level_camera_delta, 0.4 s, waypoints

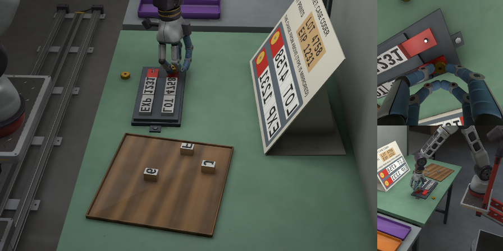R -33 884 1433, 12 99 -6, 45 0 89, 18, tips 18 -17 146, 18 17 146, -18 6 142, -18 -5 142. Camera 927, 0 60 80, 100 1 0

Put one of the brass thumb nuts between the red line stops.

R488501492500604500485t500515494i500478491m500491495r500509495
